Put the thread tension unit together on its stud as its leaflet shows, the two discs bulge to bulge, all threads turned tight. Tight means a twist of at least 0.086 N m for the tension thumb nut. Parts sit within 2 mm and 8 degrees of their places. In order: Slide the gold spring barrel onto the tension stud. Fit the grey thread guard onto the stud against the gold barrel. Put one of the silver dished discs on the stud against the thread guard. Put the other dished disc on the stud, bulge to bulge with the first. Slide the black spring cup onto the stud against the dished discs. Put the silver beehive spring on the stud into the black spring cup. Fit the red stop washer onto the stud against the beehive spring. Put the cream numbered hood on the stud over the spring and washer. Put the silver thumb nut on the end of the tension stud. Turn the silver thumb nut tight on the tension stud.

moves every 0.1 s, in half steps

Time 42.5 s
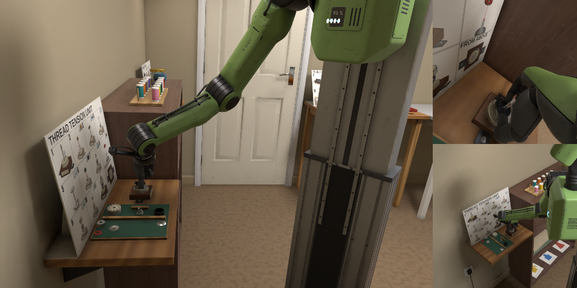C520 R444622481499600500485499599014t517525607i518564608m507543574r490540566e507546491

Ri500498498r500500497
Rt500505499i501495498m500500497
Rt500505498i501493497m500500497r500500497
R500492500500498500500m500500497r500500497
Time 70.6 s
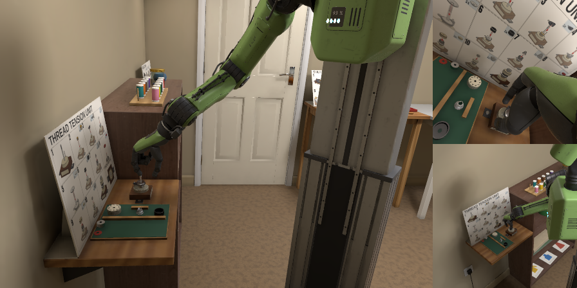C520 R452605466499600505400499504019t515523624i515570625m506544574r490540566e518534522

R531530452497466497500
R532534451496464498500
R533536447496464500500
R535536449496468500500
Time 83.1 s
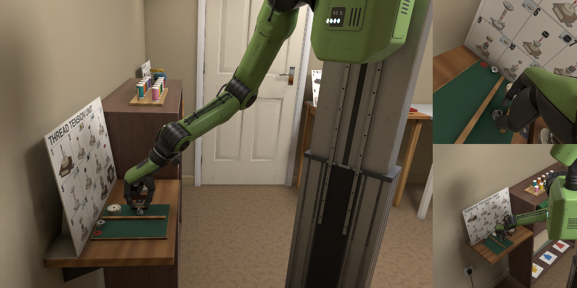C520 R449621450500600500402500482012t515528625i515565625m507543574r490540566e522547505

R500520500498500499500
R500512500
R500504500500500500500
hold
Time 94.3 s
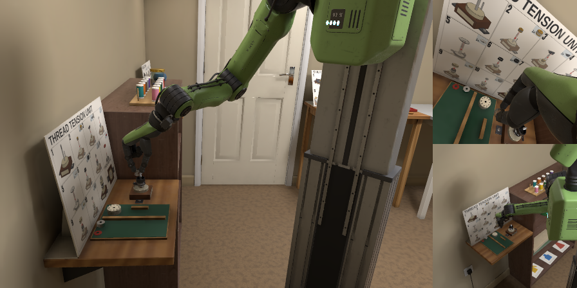C520 R449593451498600501401498513001t516535625i516557627m506545564r490542558e514542511

R495508533503520499500
R491512546503528499500
R490516554502532501500
R488516560501536503500
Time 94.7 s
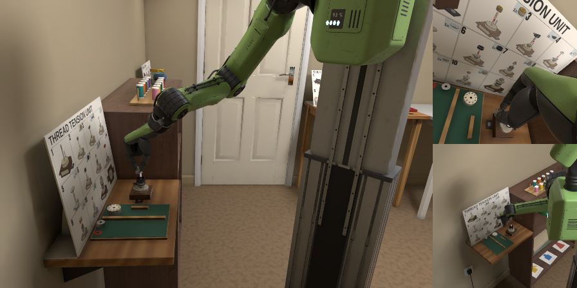C520 R447596462499600502406498534001t516535625i516557627m506545564r490542558e513540513

R489516561501536503500t500508498i502490497
R490516559503536503500
R489516556502536505500
R489514552502534505500
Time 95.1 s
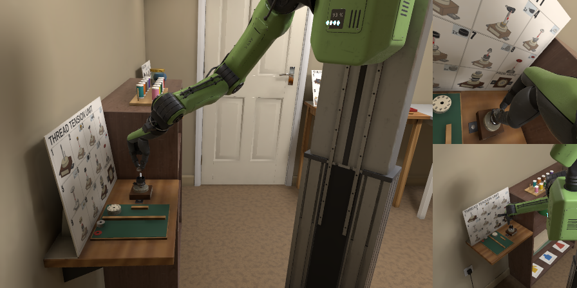C520 R444600474497600504419495558001t515534625i516557626m506545564r490542558e512537516

R491514546502532505500
R495518533501522503500
R497522518500512500500
R499516508498504499500
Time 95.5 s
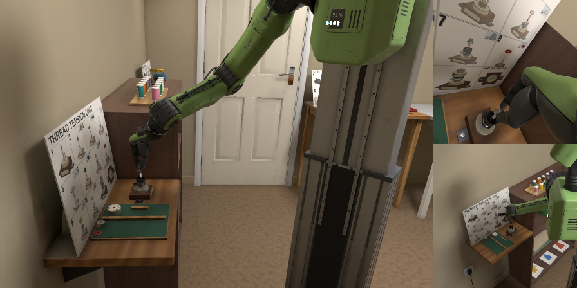C520 R443604480496600504428494569001t515534625i516557626m506545564r490542558e512538515

hold
hold
hold
R500504500
R498512499498500499500
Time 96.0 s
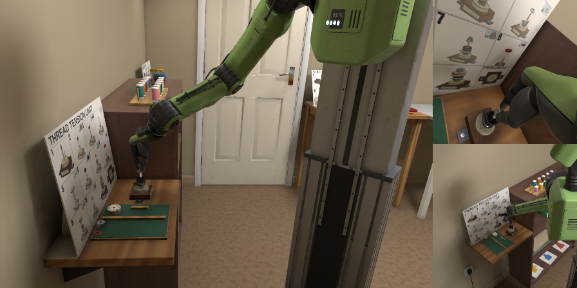C520 R443605481496600504428494569001t515534625i516557626m506545564r490542558e512538515

R499516497
R499518497498500499500
R500516500499500497500
R500512500
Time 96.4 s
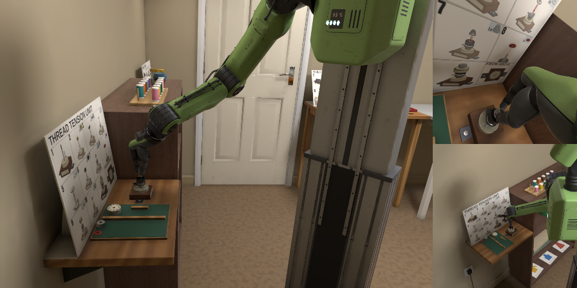C520 R443609480498600503428497569001t515534625i516557626m506545564r490542558e512539513

R500510500498500499500
R500510500
R500506500
R500502500
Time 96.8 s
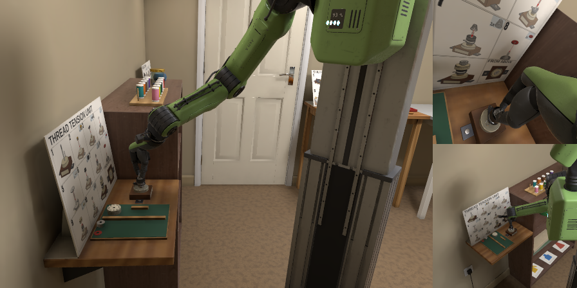C520 R443611480498600502428498569002t515534625i516556626m506545564r490542558e513540513

hold
hold
R500504500
R500506500
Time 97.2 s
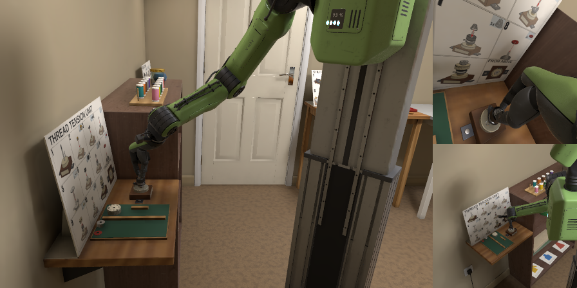C520 R443611480498600501428498569002t515534625i516556626m506545564r490542558e513540513

R500506500500500500500
R500502500
hold
hold
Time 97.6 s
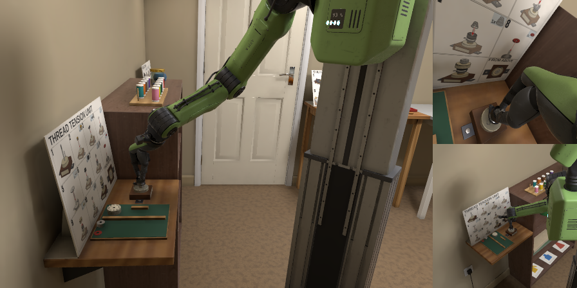C520 R443612480498600501428498569002t515534625i516556626m506545564r490542558e513540512

hold
Rt501506498i501495498
Rt500501500i500499500
Rt500499500i500501500
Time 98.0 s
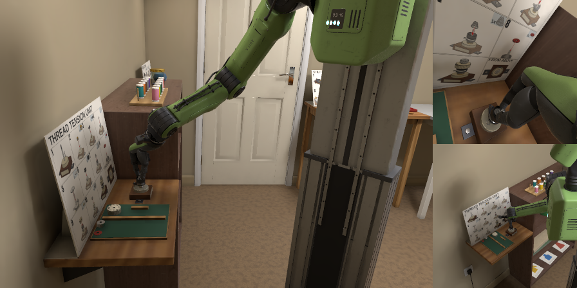C520 R443612481498600501428498569002t515534625i517557626m506545564r490542558e513540512

Rt500498500i500502500
Rt500497500i500504500
Rt500496499i499507499m500500502r500500501
Rt500498499i499504499m500499505r500499504
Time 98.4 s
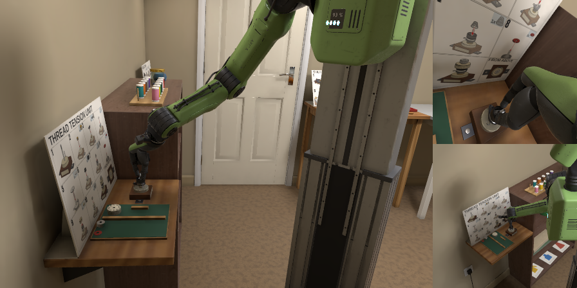C520 R443612481498600501428498569008t515530625i516561626m506545565r490542558e513540512

Rt500501499m500500504r500499505
Rt500502500m500499506r500499505
Ri500499500m500499504r500499504
Rm500499504
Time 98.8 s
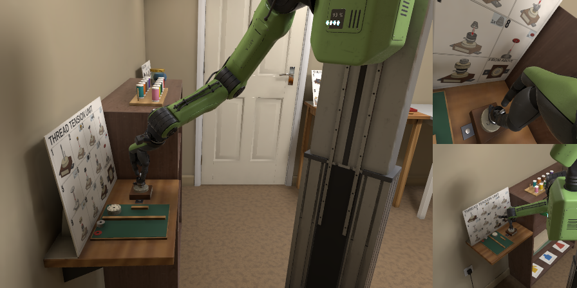C520 R443612481498600501428498569007t515531624i516563626m506544572r490541564e513540512

Rt500501500m500500502r500500502
Rm500500502r500500501
R501492498t500499500i499501500
R501470498503500503500
R504454500504504506500
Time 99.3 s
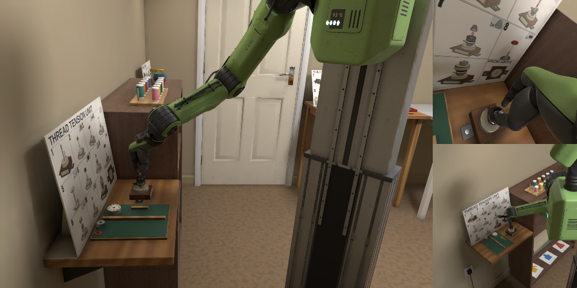C520 R443609480497600502428497569007t515531624i515563626m506543574r490540566e513539513

R514454497502512505500t500499500
R526464496499522506500
R533480494495528507500
R538494492491532505500
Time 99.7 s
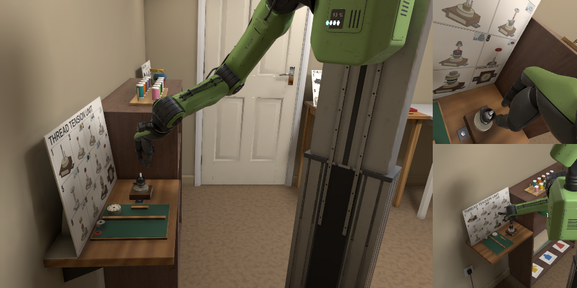C520 R446601480493600503436494577008t515530624i515563626m506543574r490540566e513538515

R540500493491536505500
R538500492493536506500
R538500492493536506500
R538500492493536506500
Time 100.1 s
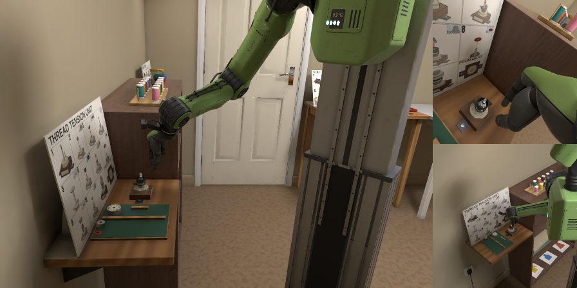C520 R456601478489599498461497592008t515530624i515563626m506543574r490540566e516542513

R539500490496534505500
R538498492496534505500
R535498493496532505500
R529500493498528504500
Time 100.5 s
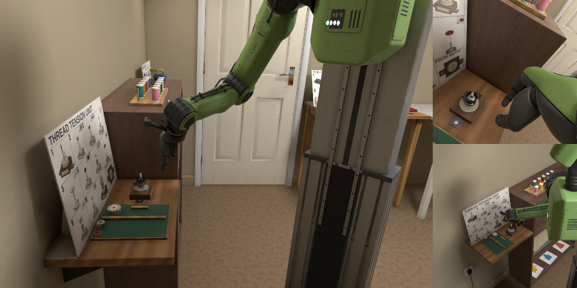C520 R463601477484599498486500599008t515530624i515563626m506543574r490540566e520545510

R519500495499518502500
R512502497499510502500
hold
hold
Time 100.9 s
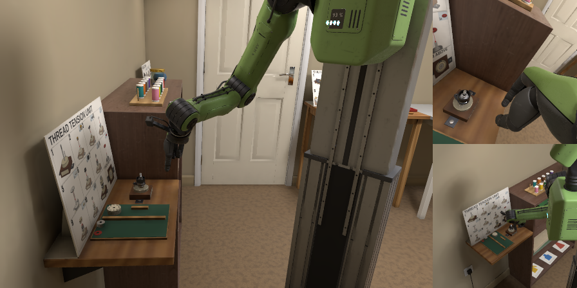C520 R466601476482598499495500600008t515530624i515563626m506543574r490540566e521546508

hold
B500500503
B500500515
B500500533
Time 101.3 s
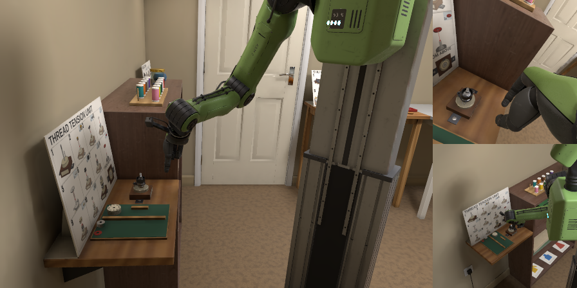C520 R466601473483598498492500600008t515530624i515563626m506543574r490540566e520546507

R499498497 B500500549
B500500559
B500500561
B500500556
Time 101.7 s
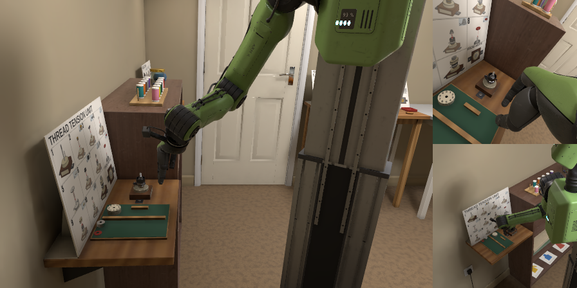C520 R464601451483598495475500597008t515530624i515563626m506543574r490540566e513546495

B500500543
B500500525
hold
R501502503
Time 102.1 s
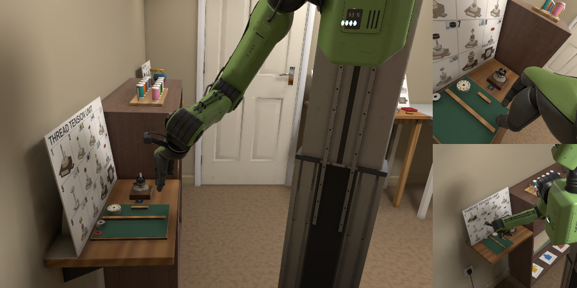C520 R465601443483598494469500595008t515530624i515563626m506543574r490540566e509546488

hold
hold
hold
hold
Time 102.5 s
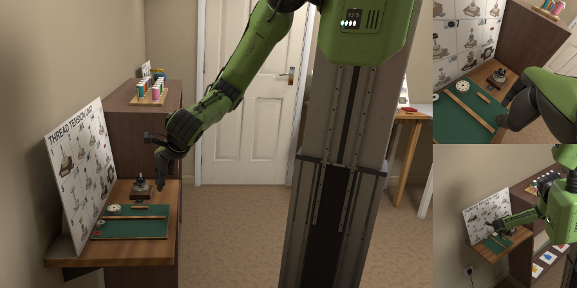C520 R465601443483598494469500595008t515530624i515563626m506543574r490540566e510546489

R500518500502502494500
R498540499505504489500
R497556497508506486500
R498560495510506482500
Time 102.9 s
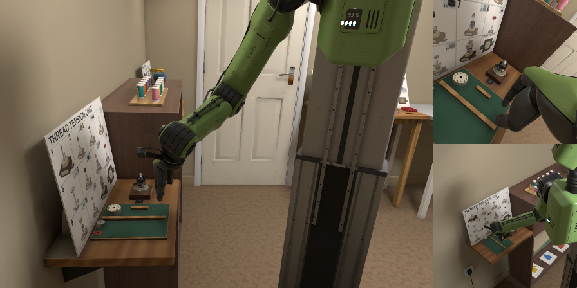C520 R465610444491600499473499596008t515530624i515563626m506543574r490540566e511549484

R498550495506504485500
R499534497504502491500
R500516500
R502504501501500498500
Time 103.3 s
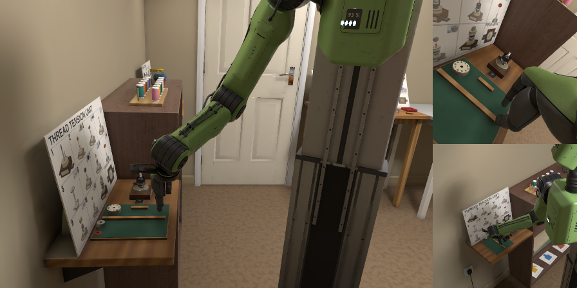C520 R465616443498600502474498597008t515530624i515563626m506543574r490540566e511551478

hold
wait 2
R500500500
R500510500
R500526500498502499500
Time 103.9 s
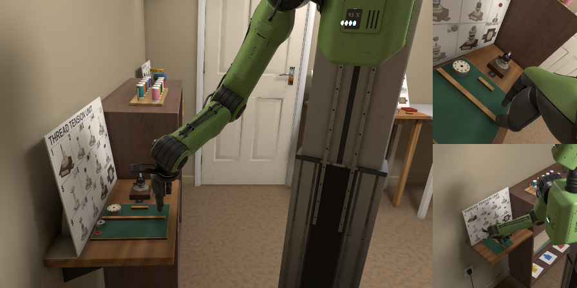C520 R465617443498600502474498596008t515530624i515563626m506543574r490540566e511551477

R500532500496502498500
R500528500
R500524500499500497500
R500522500499500497500
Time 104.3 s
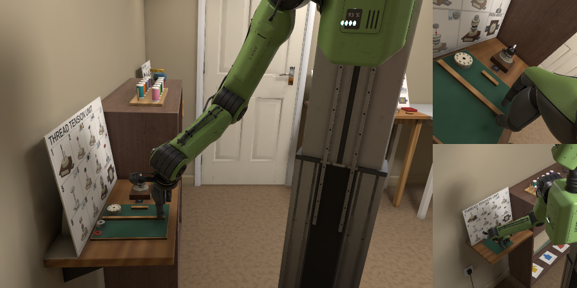C520 R465623443500600500475500597008t515530624i515563626m506543574r490540566e512552475

R500516500498500499500
hold
hold
Rt500504500i501495500
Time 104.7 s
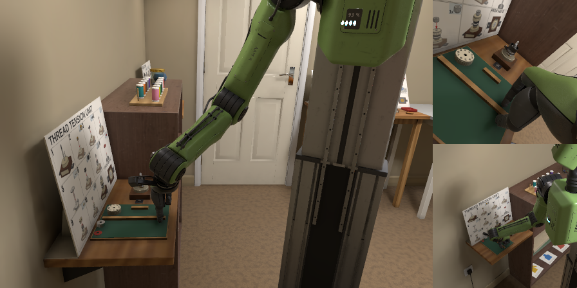C520 R465625443500600500475500597008t515530624i515563626m506543574r490540566e512552475

Rt500505500
Rt500505500i501494500
Rt500505500i501493499
Rt500499500i501493500
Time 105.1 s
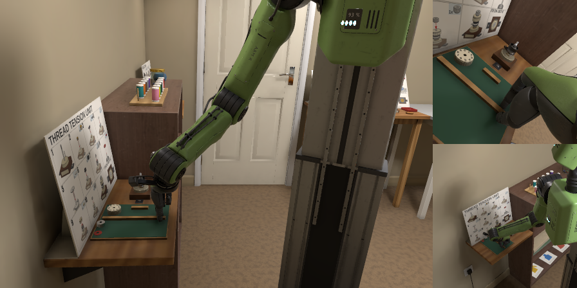C520 R465625443500600500475500597001t515535625i516557626m506543574r490540566e512552475

Rt500499500i501493500
Rt500505498i500496498
Rt501510497i501492496m500500497r500500498
Rt501511497i502491496r500500497
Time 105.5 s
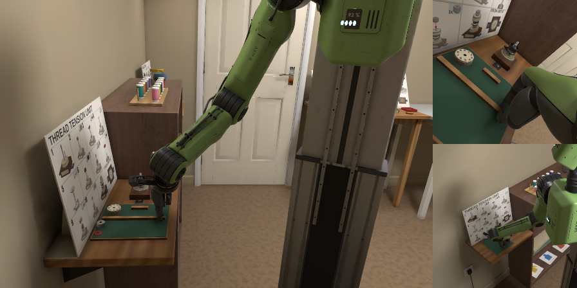C520 R465625443500600500475500597000t515535624i516556626m506543573r490540565e512552475

Rm500500497r500500497
R501500498i501491497m500500497r500500497
R509500499t500508498m500500497r500500497
R521500502498500499500m500500497r500500497
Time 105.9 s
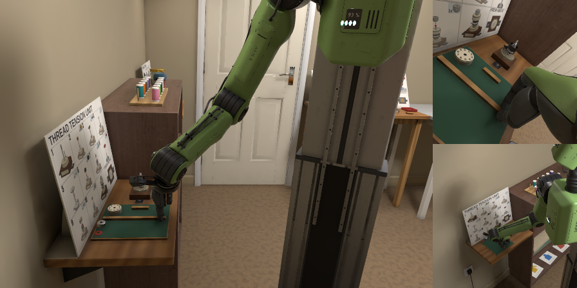C520 R466625443500600499475501597000t516536624i516556626m506543569r490540561e512552475

R529498504
R531498504499500497500m500500497r500501497
R529500504
R525502502499500497500
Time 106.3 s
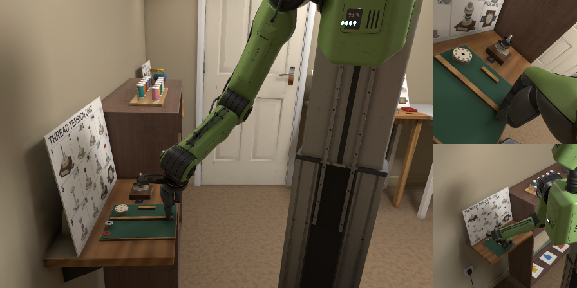C520 R472625444501600498475502597000t516538624i516554625m507544566r490541558e516552478

R517502501t498506498i501493497m500501498r500501499
Rt499504499i501495498
Rt500504499i501495499
hold
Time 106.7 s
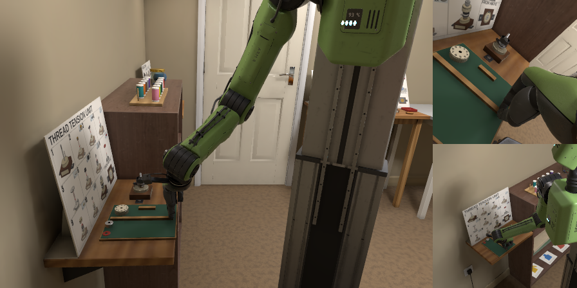C520 R473624444502600498475502597000t516541623i517552625m507545564r490542557e517553479

Rm500500499r500501499
Rt499501499i500500499m500500501r500500501
Rt499495500i499507500m500500502r500499505
Rt498491501i498512501m500500506r500497507
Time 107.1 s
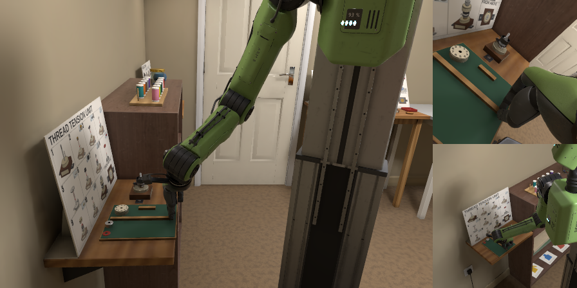C520 R473624444502600498475502597000t516538623i517553624m507545566r490541560e517553479

Rt499490501i498512501m500499505r500498507
Rt499493501i498512502m500500503r500499505
Ri499504500m500500502
R500500500t500499500i500500501m500500502
Ri500498500
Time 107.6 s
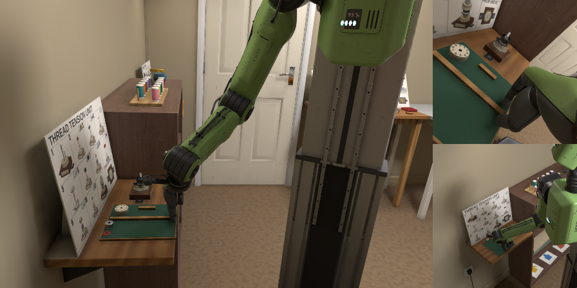C520 R473625444502600498475502597010t515530624i515565626m507544571r490540566e517553478

Rm499500502
hold
Rm500500502
hold
R500496500
R500484500
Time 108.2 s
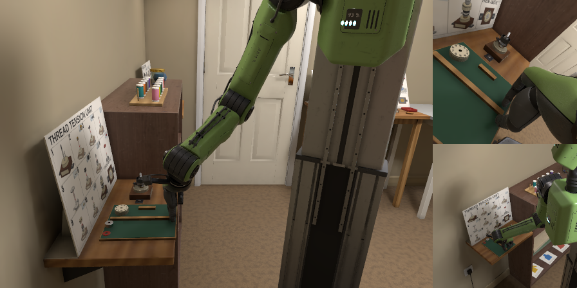C520 R473624444502600498475502597009t515530624i515564626m507544574r490540566e517553479

R500470500501498503500
R500466500501496503500
R502472501
R502484501502498501500
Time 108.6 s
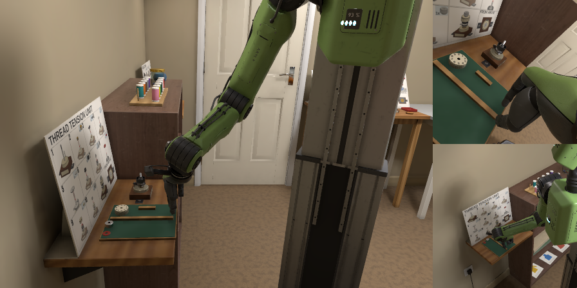C520 R473618444500600499473501596009t515530624i515564626m507544574r490540566e516552481

R500494500
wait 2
Rt500499501i500502501
Rt500490502i499512502
R501500498t500476502i499527501
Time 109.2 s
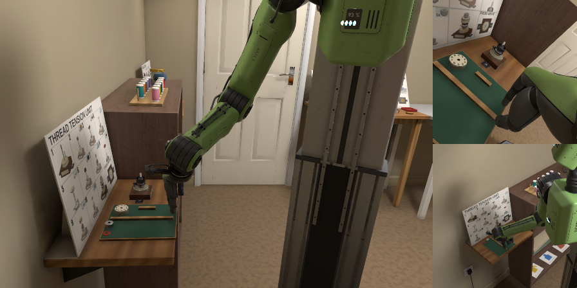C520 R473618444500600499473501596011t515529625i515565626m507544574r490540566e516552481

Rt500465499i499531499
Rt501471498i501529496
Rt500481497
hold
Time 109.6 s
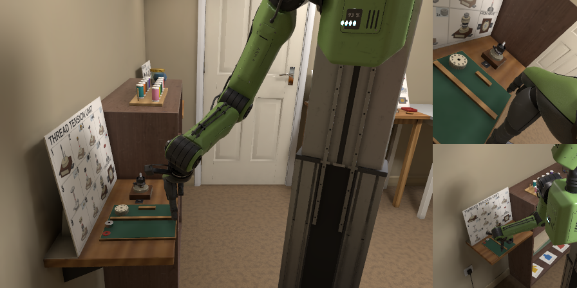C520 R473618444501600499473501596067t515491624i515603624m506544574r490540566e516552481

Rt500496499
hold
hold
hold
B500500507
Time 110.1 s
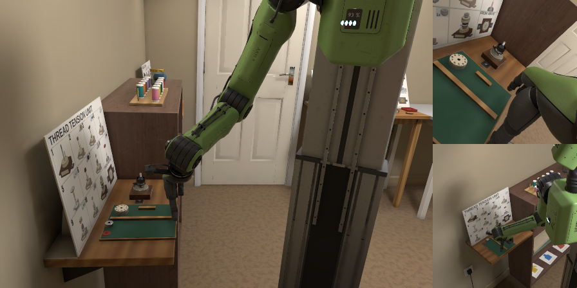C520 R473618444501600499473501596072t515487623i515605624m506544574r490540566e516552481

B500500523
R501500498500500500500 B500500541
B500500552
B500500551
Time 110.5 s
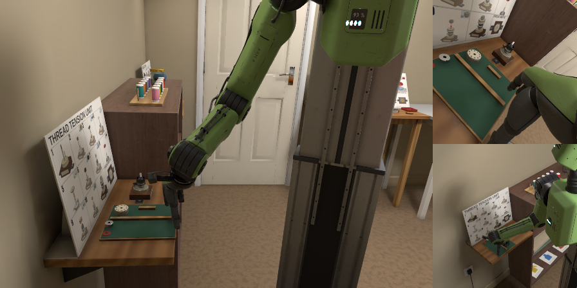C520 R475618432501600499463501593072t515488623i515605624m506544574r490540566e514552474

B500500540
B500500521
hold
R499500502
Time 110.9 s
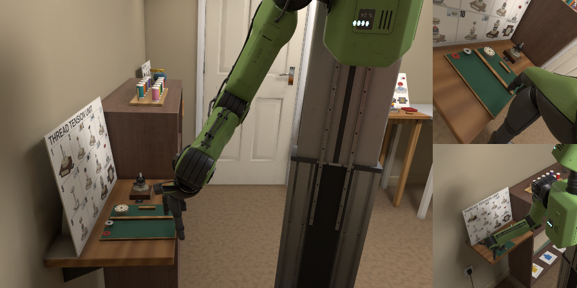C520 R477618423501600499456501590072t515487623i515605624m506544574r490540566e513552468

R499500502
hold
hold
hold
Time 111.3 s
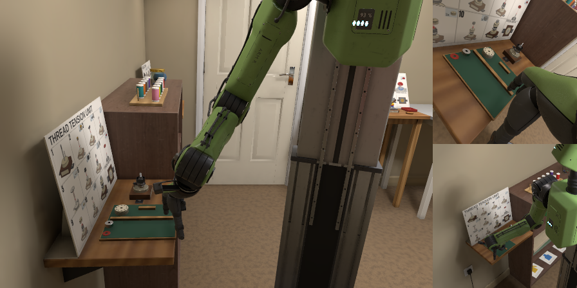C520 R477618424501600499456501590072t515487623i515605624m506544574r490540566e513552468

hold
R474502500502492501500t500510502i500486502
R445504501501484503500t500514501i500482498
R422506499503478503500t500514501i500485496
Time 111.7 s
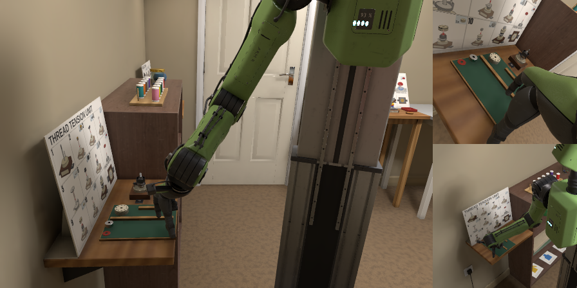C520 R470618424500600500449500586054t515497624i515589624m506544574r490540566e510550468

R408506502503476503500i500488485
R403506502503476503500i501489485
R403506502503476503500t500500497i501490489
R403504502503478503500t500505493i501490496
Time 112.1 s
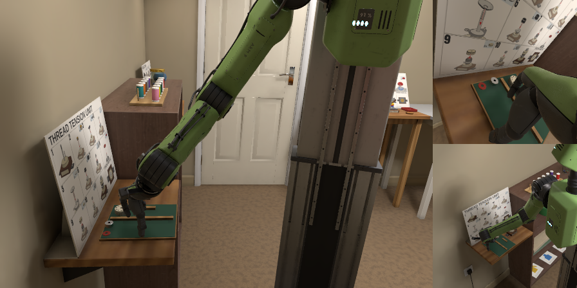C520 R449620424498600503435496576040t516504624i516575608m506544574r490540566e501547465

R407504504503480503500t501511485i501493499
R424504505501484503500t500511484i501495500
R445502503501490503500t500510488i500496500
R471498501499494502500t500509495i500497500
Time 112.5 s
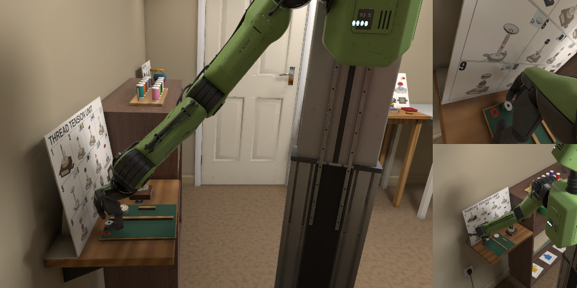C520 R434621424496600504428495569023t516518607i517568608m506544574r490540566e495543460

Rt501511499
Rt500502499i500496498r500500499
Rt500499500i500499500r500501500
Rt501501500
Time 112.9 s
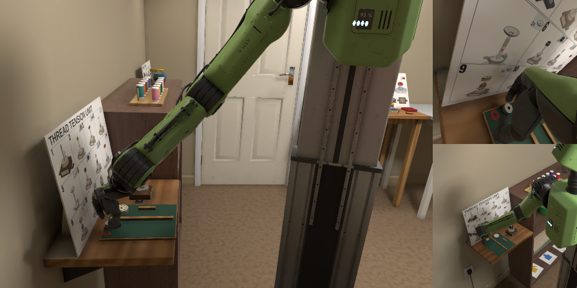C520 R434621425496600503427495568017t516523606i517565607m506544574r490540566e494543461

Rt501503500
hold
Rt500505498i501495498m500500499r500500498
Rt500502500i500501500m500499500r500499500
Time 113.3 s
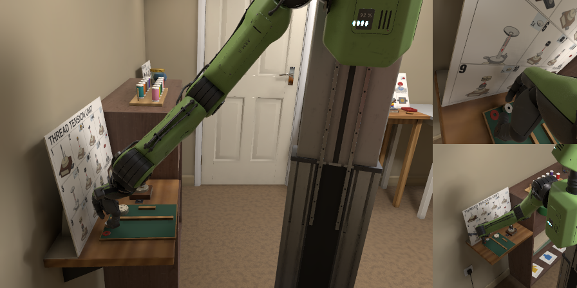C520 R434621425496600503427495569011t517528606i518564607m507544573r490541565e494543461

Rm500500501
Rt500499501
Ri500501500
hold
R500508500
